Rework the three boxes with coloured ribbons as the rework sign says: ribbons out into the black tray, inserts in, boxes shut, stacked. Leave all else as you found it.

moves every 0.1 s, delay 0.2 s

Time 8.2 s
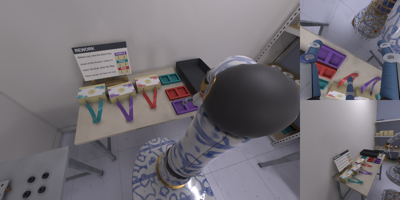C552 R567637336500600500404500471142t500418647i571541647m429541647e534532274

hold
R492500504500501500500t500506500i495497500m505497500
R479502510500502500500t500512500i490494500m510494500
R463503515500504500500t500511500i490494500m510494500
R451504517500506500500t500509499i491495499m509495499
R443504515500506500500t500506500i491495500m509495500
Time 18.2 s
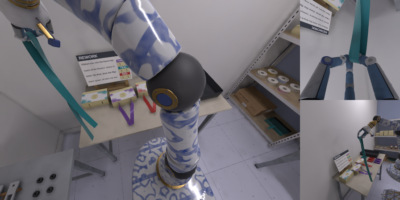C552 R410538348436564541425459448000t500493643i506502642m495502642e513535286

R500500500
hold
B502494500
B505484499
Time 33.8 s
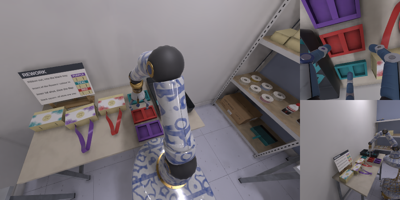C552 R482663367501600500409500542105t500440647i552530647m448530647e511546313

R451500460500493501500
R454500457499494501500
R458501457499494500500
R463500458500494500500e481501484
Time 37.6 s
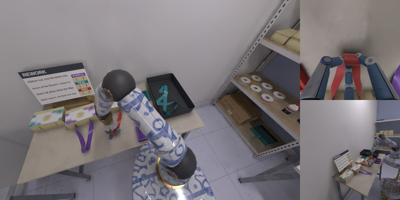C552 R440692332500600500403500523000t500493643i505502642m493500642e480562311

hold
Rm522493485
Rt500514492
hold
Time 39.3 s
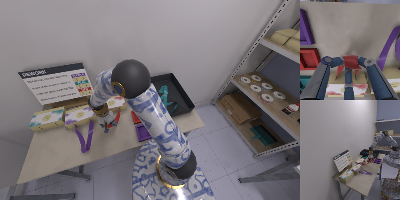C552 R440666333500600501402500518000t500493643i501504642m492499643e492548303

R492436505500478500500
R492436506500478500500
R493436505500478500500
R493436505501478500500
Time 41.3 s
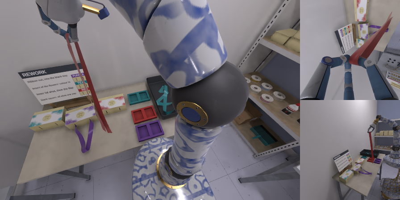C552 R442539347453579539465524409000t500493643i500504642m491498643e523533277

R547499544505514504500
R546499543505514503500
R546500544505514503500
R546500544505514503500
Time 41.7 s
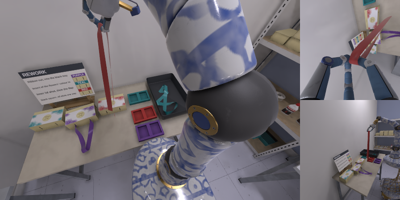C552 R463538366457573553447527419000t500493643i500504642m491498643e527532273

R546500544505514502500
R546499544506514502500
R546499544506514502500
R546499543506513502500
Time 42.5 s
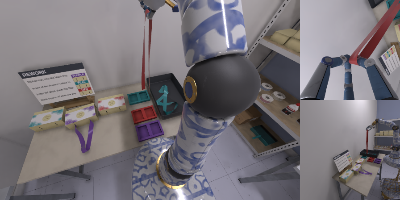C552 R503537403478561576419532450000t500493643i500504642m491498643e528533283

R544499543506513500500t500499503m503505503
R540499540506512500500t500503501i499497501m505502501
R531500531505510500500t500505500i496497500m505499500
R519500519503507500500t500506499i495496499m506498499
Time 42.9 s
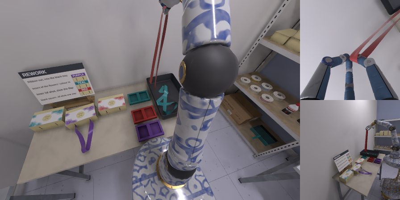C552 R524537422493554584411535470002t500490646i505504647m491503647e528536295

R506499508502503500500t500507499m507497499
Rt500507499i495496498m508497498
Rt500506497i493495496m508497496
R500500500t500515491i480488487m519489487
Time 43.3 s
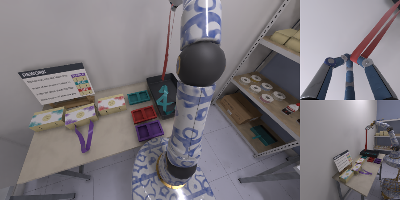C552 R533537431501550586409536481000t500492648i505504649m492503649e529539303

Rt500523485i471482477m529484477
Rt500526483i468480472m532482473
hold
hold
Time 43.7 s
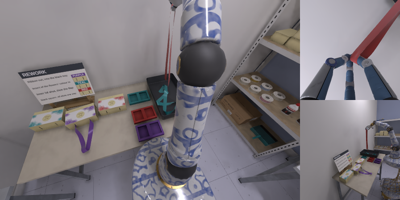C552 R533537431501550587409536481000t500494648i504504649m493503649e529538303

hold
hold
hold
hold
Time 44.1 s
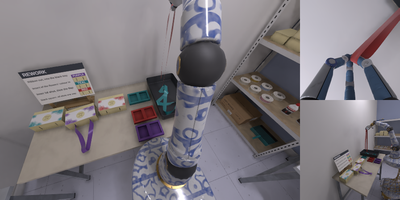C552 R533537431501550587409536481000t500495647i504504648m494503648e529538303

hold
hold
hold
hold
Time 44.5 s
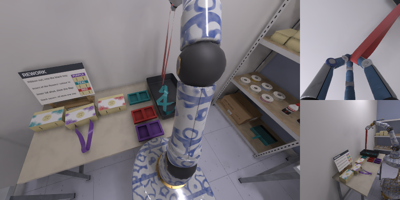C552 R533537431501550587409536481000t500495647i504504648m494503648e529538303

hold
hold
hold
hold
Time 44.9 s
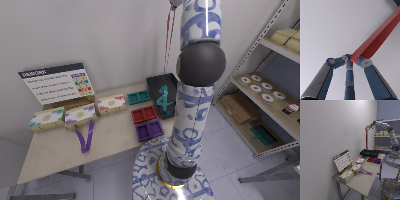C552 R533537431501550587409536481000t500495647i504504648m494503648e529538303

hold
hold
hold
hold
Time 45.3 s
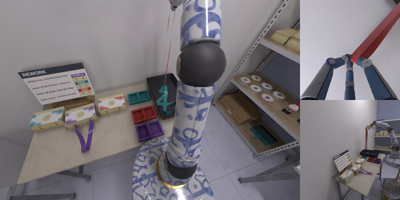C552 R533537431501550587409536481000t500495647i504504648m494503648e529538303

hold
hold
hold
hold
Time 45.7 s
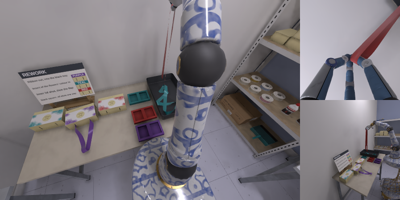C552 R533537431501550587409536481000t500495647i504504648m494503648e529538303

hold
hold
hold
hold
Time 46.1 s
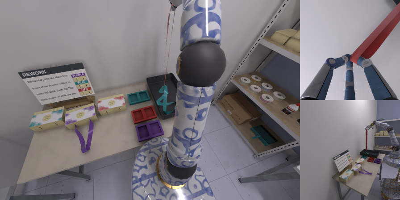C552 R533537431501550587409536481000t500495647i504504648m494503648e529538303

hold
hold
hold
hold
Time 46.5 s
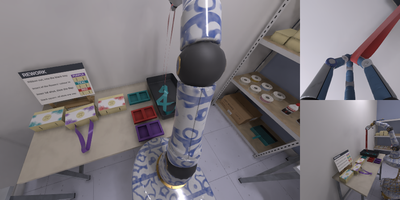C552 R533537431501550587409536481000t500495647i504504648m494503648e529538303

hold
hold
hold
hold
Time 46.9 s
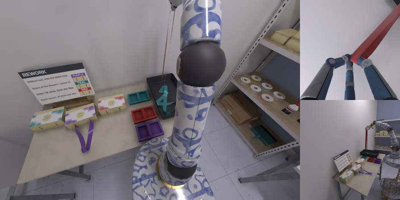C552 R533537431501550587409536481000t500495647i504504648m494503648e529538303

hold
R501513500495500500500
R501529500491500500500
R501545500487500500500
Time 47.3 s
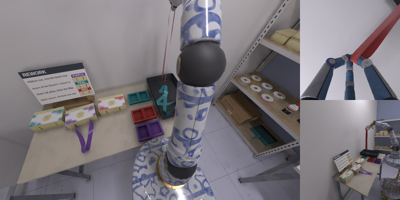C552 R533537431501550587409536481000t500495647i504504648m494503648e529538303

R502554499484500500500
R502559499482500500500
R502560498482501501500
R503560494483501501500
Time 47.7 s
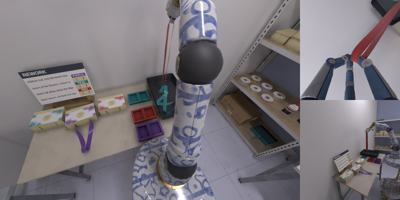C552 R534554431501565576409532475000t500495647i504504648m494503648e529540306

R504559491484501500500
R505558488485501500500
R505558485486501501500
R506558482488501501500
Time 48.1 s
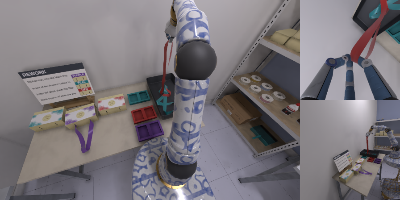C552 R535581428502581558408524469000t500495647i504504648m494503648e529542311

R506556480488501501500
R507556479488502500500
R507556480489502500500
R507557480489501501500
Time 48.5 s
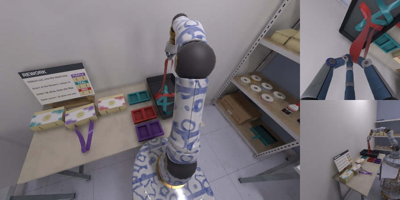C552 R537606420501591542407517467000t500495647i504504648m494503648e530543313

R507557480488501501500
R507556480488502501500
R506556480489502501500e499513519
R506557479489502501500
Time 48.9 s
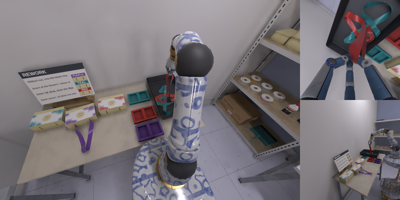C552 R540631411501596526406510467000t500495647i504504648m494503648e531546318

R507557480489502500500
R507556481489501500500
R506553483491501501500
R504547488494501501500
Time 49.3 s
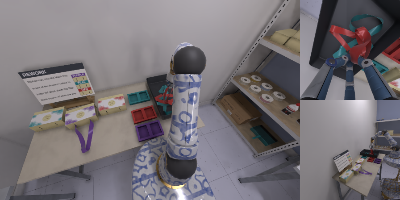C552 R543656402500599510405504468000t500495647i504504648m494503648e531553326

R502541492497501500500
R501534496
R501526498
R500514499
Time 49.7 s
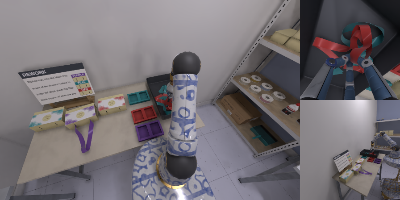C552 R545677396500600500405500469000t500495647i504504648m494503648e533562335

hold
hold
hold
Rt500524484i470481473m531483474
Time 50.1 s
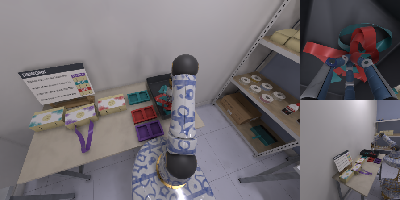C552 R545684396500600500405500470000t500495647i504504648m494503648e534565338

R500498500t500507494i486490488m515492488
Rt500475502i518509500m482511500
R500498500t500448500i545525499m463523500
R500498500t500452500m457527500
R500496500t500470498i532518499m466520499
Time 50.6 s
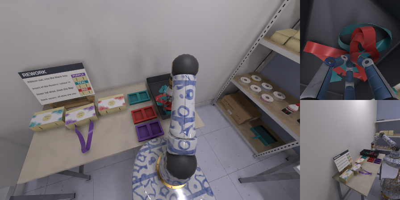C552 R545684396500600500405500470000t500491647i505503647m492503647e534565338

R501488500t500487497i517509497m482511497
R501479500
R500467500t500497499m497502499
R500460500t500499500
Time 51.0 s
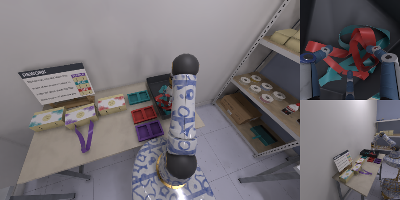C552 R545681396500600500405500470097t500443647i548528648m451528647e534563337

R500464500e495485486
R500474500
R500486500
hold
